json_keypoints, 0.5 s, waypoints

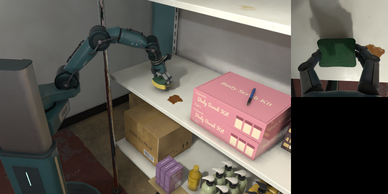R 304 -545 574, 28 -24 -93, -65 -76 0, 71, tips 0 -46 122, 10 39 123, -10 39 123. Camera -814 -567 1174, 84 8 -53, 10 -99 0
{"arm": {"points": [270.5, -515.8, 685.0, 333.9, -510.4, 573.6, 274.5, -579.2, 573.5], "thumb": [0.0, -46.5, 121.5], "index": [9.7, 38.6, 123.1], "middle": [-9.7, 39.1, 123.1]}}

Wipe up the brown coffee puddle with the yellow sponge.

{"arm": {"points": [255.1, -524.7, 683.8, 313.7, -529.7, 572.6, 260.2, -583.3, 572.6], "thumb": [0.0, -41.1, 122.1], "index": [9.7, 35.4, 123.0], "middle": [-9.7, 35.4, 123.1]}}
